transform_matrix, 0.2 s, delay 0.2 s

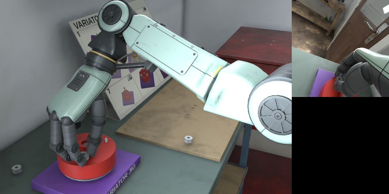R 611 24 893, -1 0 -100, 28 96 0, 10, tips 19 41 148, 31 70 150, 8 71 149, -13 48 73. Camera 237 451 1278, 44 -79 -43, -88 -48 0
matrix: -0.959 0.283 -0.006 0.611 0.283 0.959 -0.001 0.024 0.006 -0.003 -1.000 0.893; gripper: 0.010; thumb: 0.019 0.041 0.148; index: 0.031 0.070 0.150; middle: 0.008 0.071 0.149; ring: -0.013 0.048 0.073

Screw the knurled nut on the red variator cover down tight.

matrix: -0.583 0.812 0.002 0.610 0.812 0.583 -0.002 0.026 -0.003 0.000 -1.000 0.893; gripper: 0.000; thumb: 0.022 0.059 0.143; index: 0.029 0.060 0.147; middle: 0.008 0.064 0.146; ring: -0.013 0.050 0.069
